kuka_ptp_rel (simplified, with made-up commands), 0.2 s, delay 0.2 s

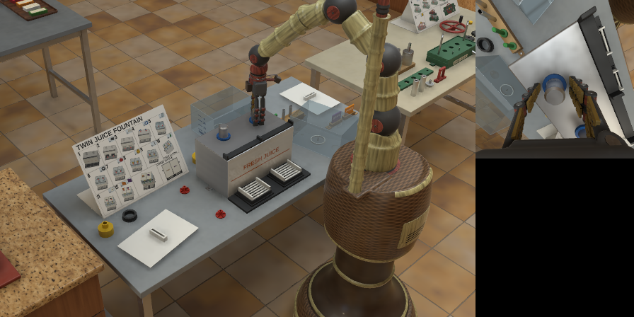R joints -14 8 33 96 2 42 -50, 543 133 213, 1 2 -100, -89 46 0, 66. Torso joints 192. Base. Camera -990 1608 1616, 59 -53 -61, -66 -75 1

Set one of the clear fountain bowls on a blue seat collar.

PTP_REL {A1 0.04, A2 -1.69, A3 -1.44, A4 0.11, A5 -0.08, A6 2.99, A7 0.08}
